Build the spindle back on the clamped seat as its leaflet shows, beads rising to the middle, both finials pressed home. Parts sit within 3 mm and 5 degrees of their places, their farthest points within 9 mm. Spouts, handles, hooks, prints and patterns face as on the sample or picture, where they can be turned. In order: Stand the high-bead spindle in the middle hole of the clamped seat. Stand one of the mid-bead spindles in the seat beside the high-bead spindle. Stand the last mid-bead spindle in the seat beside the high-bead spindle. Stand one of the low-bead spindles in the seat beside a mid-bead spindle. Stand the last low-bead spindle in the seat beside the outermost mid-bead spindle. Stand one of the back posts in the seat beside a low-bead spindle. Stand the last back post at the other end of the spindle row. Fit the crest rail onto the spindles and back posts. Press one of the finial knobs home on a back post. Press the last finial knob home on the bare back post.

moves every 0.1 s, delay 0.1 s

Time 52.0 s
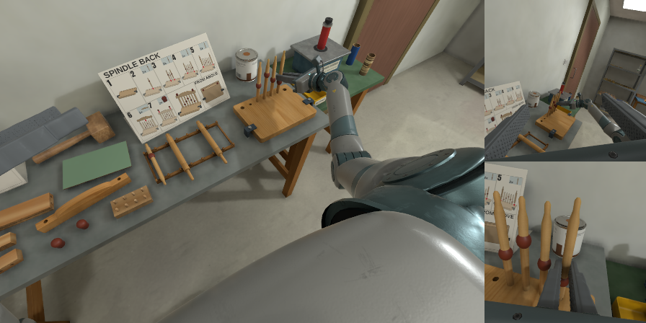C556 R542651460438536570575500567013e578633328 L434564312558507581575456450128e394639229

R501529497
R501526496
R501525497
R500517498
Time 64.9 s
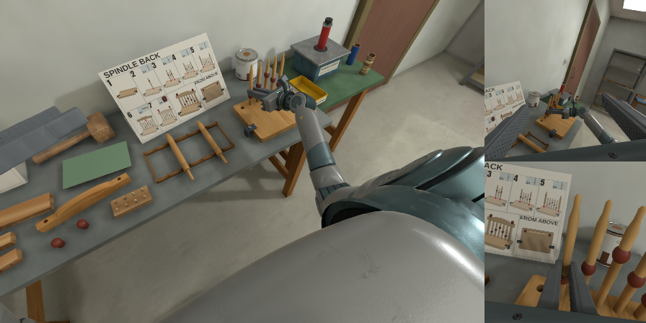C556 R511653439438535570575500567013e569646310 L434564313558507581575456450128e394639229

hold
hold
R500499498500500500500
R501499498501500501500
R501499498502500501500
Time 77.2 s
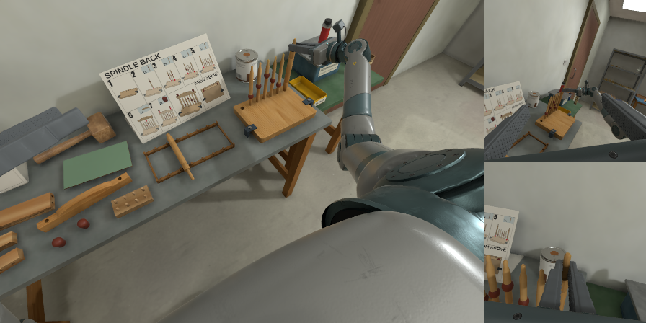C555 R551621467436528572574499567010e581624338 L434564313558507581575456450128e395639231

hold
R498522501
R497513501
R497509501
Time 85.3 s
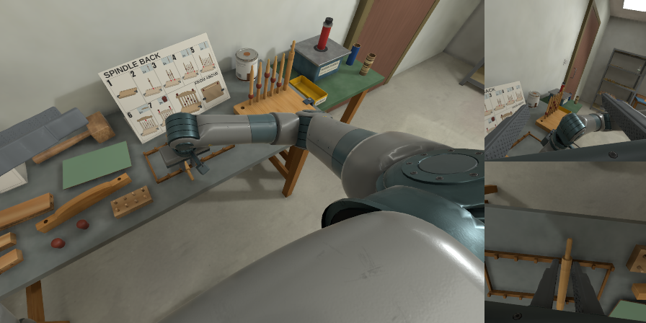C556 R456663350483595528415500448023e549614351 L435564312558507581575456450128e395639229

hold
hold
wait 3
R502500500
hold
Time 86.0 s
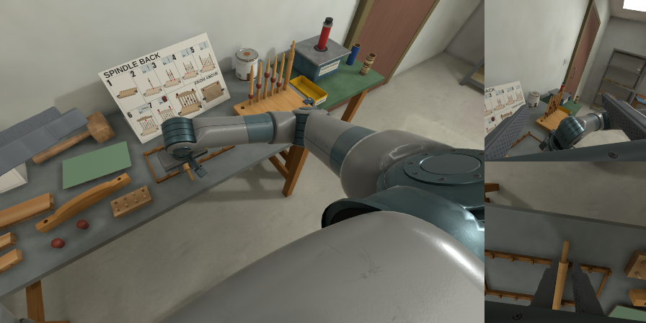C556 R455663350483595528415500447023e548613351 L435564312558507581575456450128e395638229

R502500500
hold
hold
R501506499
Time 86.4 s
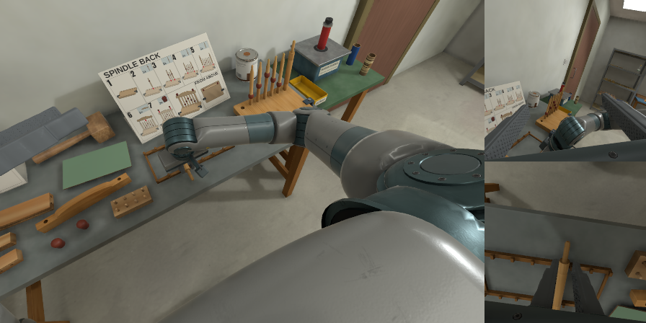C556 R456663350483595528415500447023e548613351 L435564312558507581575456450128e395638229

R501514499
R502523499500501500500
R501527500
R501526500
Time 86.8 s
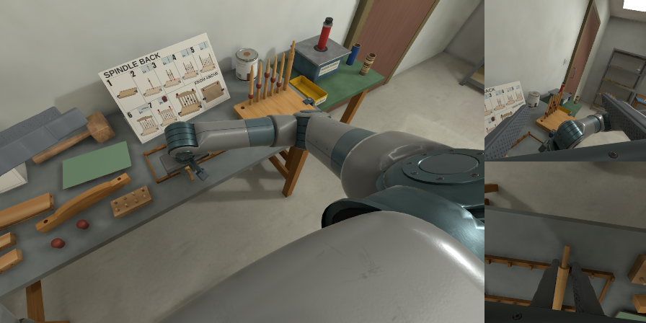C556 R456670350483595528415500448023e549616349 L435564312558507581575456450128e395638229

R501522499
R501514499
R500507499500500501477
hold
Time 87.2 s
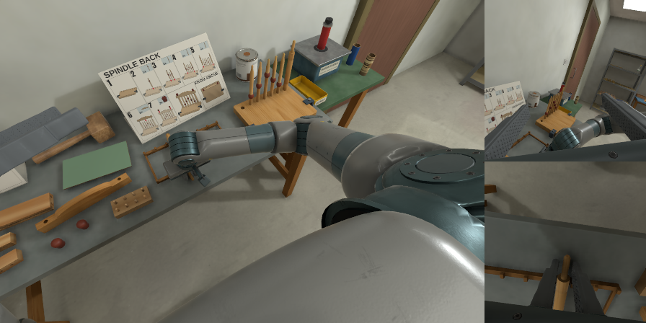C556 R456675350483595528415500448022e550618347 L435564312558507581575456450128e395639229

hold
R501499500
R501498500
R501490500
R501479500
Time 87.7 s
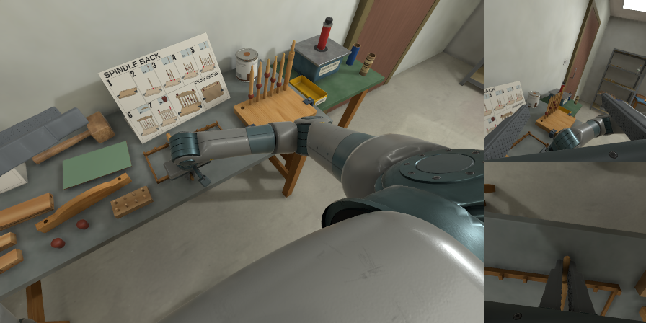C556 R456675350483595528415500448009e551618347 L435564312558507581575456450128e395639229

R501461501499503502500
R502446502496507505500
R503436507491514512500
R505433510487521517500
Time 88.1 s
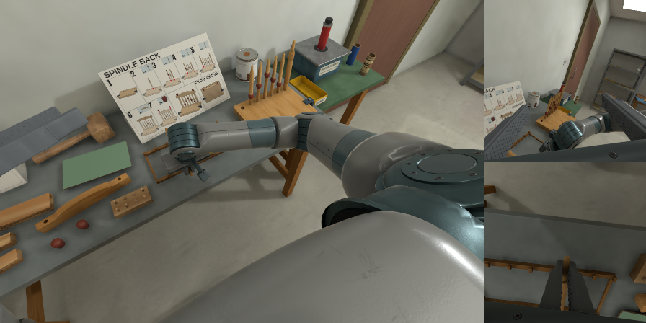C556 R456663351481595526413496452009e551614351 L435564312558507581575456450128e395638229

R507437514484526522500
R508442516483529524500e534494502
R508448518482531524500
R509452520482531525500
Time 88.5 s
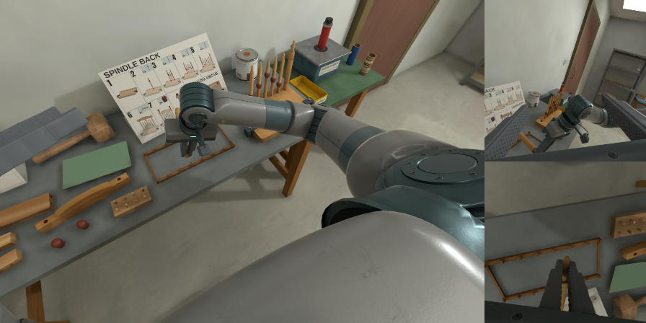C556 R458643355465592517407468482009e562612352 L435564312558507581575456450128e394638229

R509455522482531525500
R511457524482531525500
R512460527482531525500
R514462529482531525500
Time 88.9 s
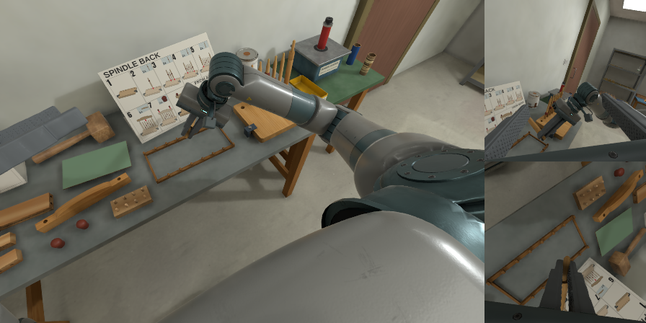C556 R461628363445583515421444523009e573613348 L435564312558507581575456450128e394638229

R516466533482531525500
R517469535482531525500
R519474539482531525500
R521478542482531525500
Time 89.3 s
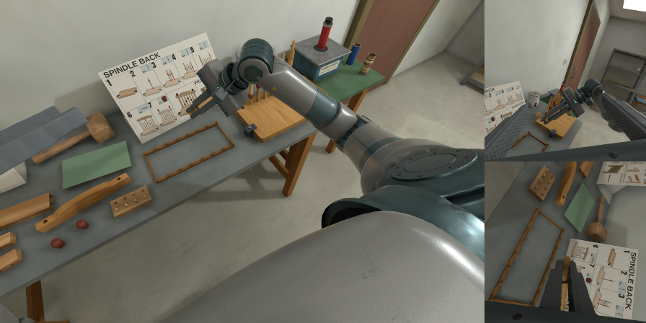C556 R466617374430568520453434559009e583618341 L434564312558507581575456450128e394638229

R524482546482531525500
R527485548482531525500
R530488550482531524500e504525470
R533490551482532524500e498525471
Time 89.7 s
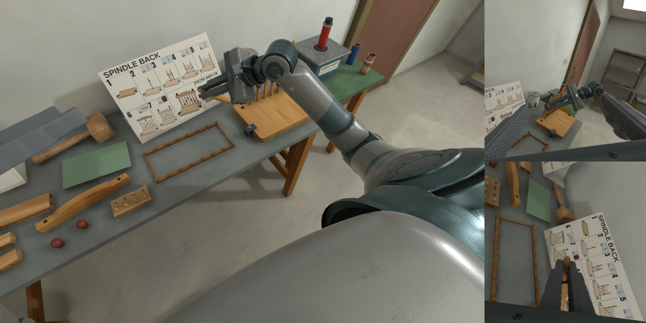C556 R474611389422553533496442582009e587626332 L434564312558507581575456450128e394638229

R536491552482532524500e493525473
R541493552482532524500e488526474
R547494552483531524500e475529474
R552496551484530523500e455534474
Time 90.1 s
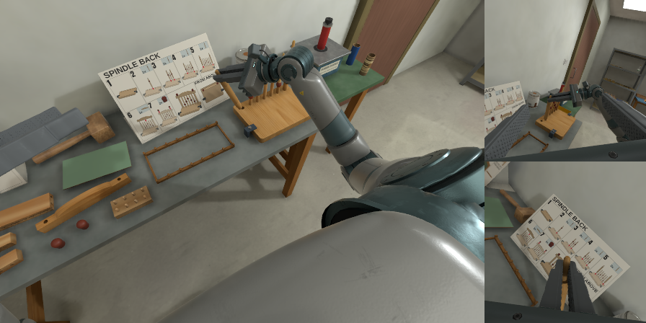C556 R488609408425539553544469584009e584634323 L434564312558507581575456450128e394639229

R553500549485527521500e444532478
R549505547486524519500e436525486
R530510545489519514500e444513496
R510514541493513509500e454504505
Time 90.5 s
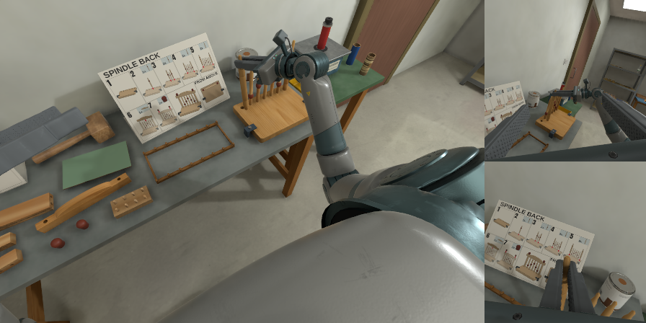C556 R504610425434533567570495571009e567643317 L434564312558507581575456450128e394638229

R493514533496507504500
R486512525
R488506514500501500500
R493502506
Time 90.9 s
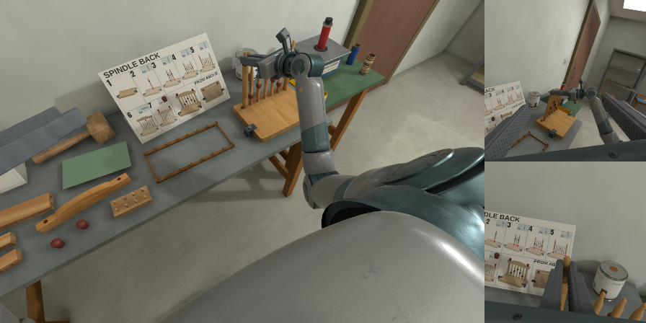C556 R502614434437533570574501567009e558642320 L434564312558507581575456450128e394638229

hold
hold
hold
hold
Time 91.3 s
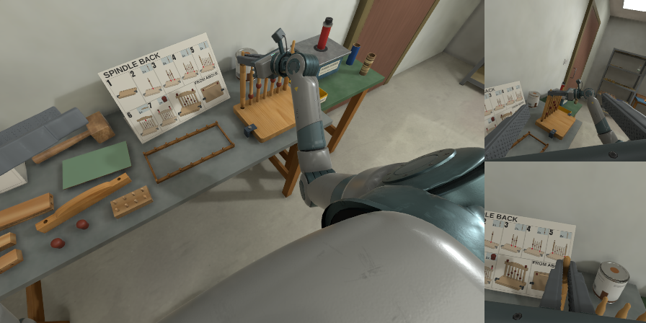C556 R501614435437533570574500567009e558642320 L434564312558507581575456450128e394638229

hold
hold
R499498498
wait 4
R501500499
R501503498501500501500
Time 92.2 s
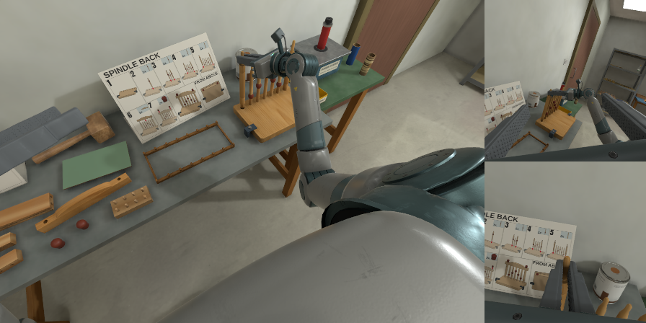C556 R501614435437533570574500567009e558642320 L434564312558507581575456450128e394638229

R501506498
R501509498
R501512499
R501515499
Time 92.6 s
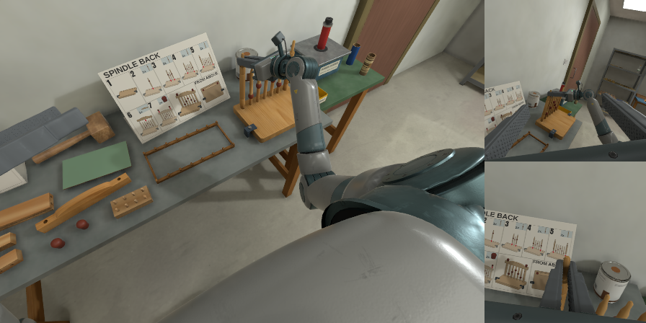C556 R501617435436532570574500567009e558643318 L434564312558507581575456450128e394638229

R500521498
R500530499
R501537499
R501540499
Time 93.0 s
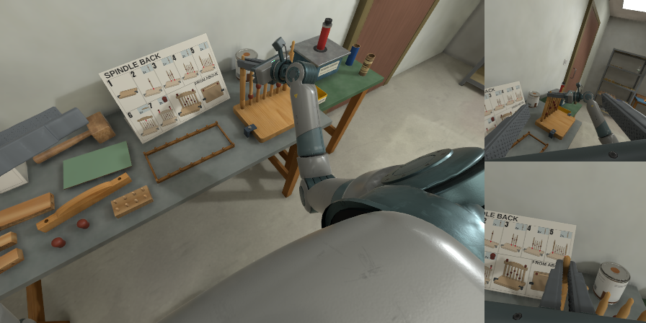C556 R501620436436528572574499567011e558645316 L434564313558507581575456450128e395639230

R501535499
R501527499
R500515500e503499502
R499508500
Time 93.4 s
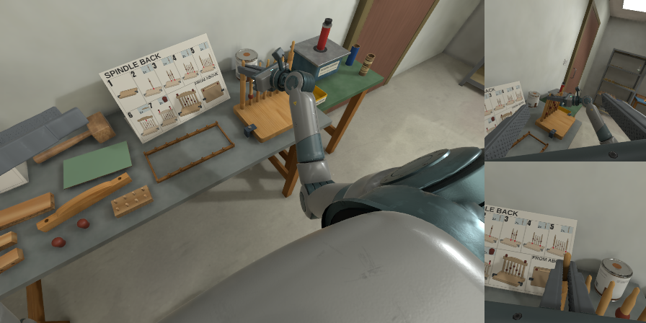C556 R501623436436527572575499567009e558646315 L434564313558507581575456450128e395639230

R499504501
R499500501
hold
R500499498
